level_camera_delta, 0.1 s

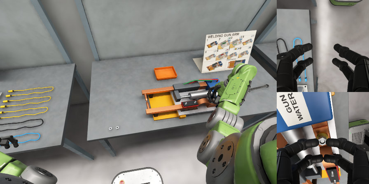R 463 703 445, -17 99 1, -6 0 -100, 12, tips 19 -14 130, 18 13 130, -18 8 128, -18 -7 128. L -568 622 114, 0 100 0, 15 0 -99, 45, tips 18 31 147, 18 -30 147, -18 -30 147, -18 30 147. Base. Head -9 54. Camera 805, 0 81 58, 100 0 0

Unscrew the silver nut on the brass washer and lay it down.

R502502490500438500488t500502500i500494497m500500499r500500500 L501500500500500500501t500500500i500500500m500500500r500500500 B500500500
